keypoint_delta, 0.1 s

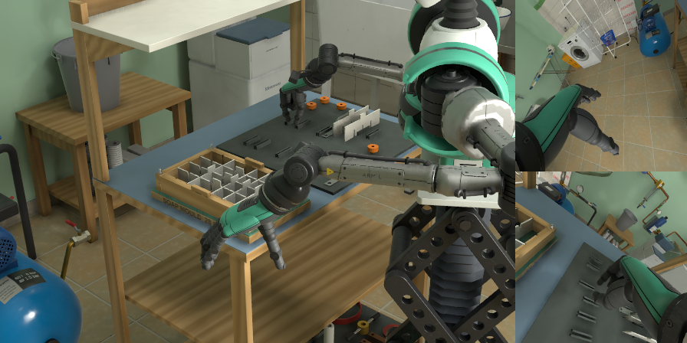R 67 898 2006, -4 100 1, -68 -3 73, 6, tips 15 32 125, 16 62 126, 6 44 74, -10 40 66, -21 39 59. L -43 764 1135, 0 100 0, 98 0 -22, 96, tips 15 12 123, 21 -106 124, 4 -106 125, -13 -107 122, -28 -104 102. Base. Camera 1833, -1 47 88, 100 3 0

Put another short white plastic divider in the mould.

R541503535506500497500500504t500501500i499500500m500500499r500500500l500500500 L500500500500500500500500500 B500500500
